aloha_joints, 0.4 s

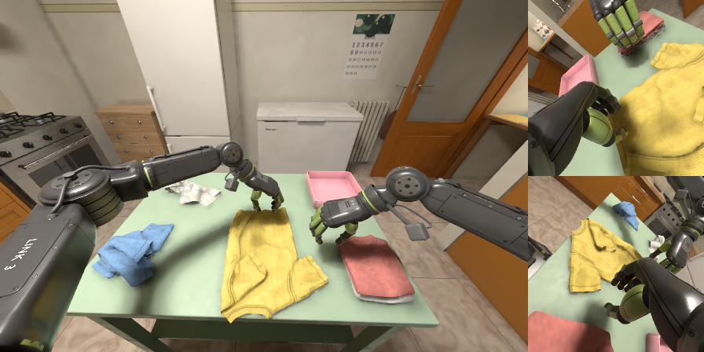R joints 77 63 -72 115 109 -65 -38, 397 -166 902, 2 4 -100, 8 100 4, 34, tips 15 22 124, 21 71 125, 4 71 125, -12 72 122, -28 74 109. L joints 92 24 -93 78 115 -58 -41, 519 4 886, -1 0 -100, -5 100 0, 34, tips 15 -22 125, 21 -71 125, 4 -71 125, -12 -71 122, -27 -74 109. Torso joints 328. Base. Camera 110 2 1313, 81 2 -58, 2 -100 0
[1.598, 0.425, -1.627, 1.356, 2.014, -1.016, -0.719, 0.35, 0.015, -0.022, 0.125, 0.021, -0.071, 0.125, 0.004, -0.071, 0.125, -0.012, -0.071, 0.122, -0.027, -0.074, 0.109, 1.341, 1.092, -1.265, 2.006, 1.907, -1.133, -0.665, 0.36, 0.015, 0.022, 0.124, 0.021, 0.071, 0.125, 0.004, 0.071, 0.125, -0.012, 0.072, 0.122, -0.028, 0.074, 0.109, 0.328, 0.000, 0.000, 0.000]

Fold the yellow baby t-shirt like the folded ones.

[1.515, 0.210, -1.612, 1.062, 1.990, -1.004, -0.797, 0.36, 0.015, -0.022, 0.125, 0.021, -0.072, 0.126, 0.004, -0.071, 0.125, -0.013, -0.072, 0.122, -0.027, -0.074, 0.109, 1.237, 1.139, -1.326, 2.211, 1.731, -1.024, -0.554, 0.36, 0.015, 0.022, 0.124, 0.021, 0.072, 0.125, 0.004, 0.072, 0.125, -0.012, 0.072, 0.122, -0.028, 0.074, 0.110, 0.328, 0.000, 0.000, 0.000]
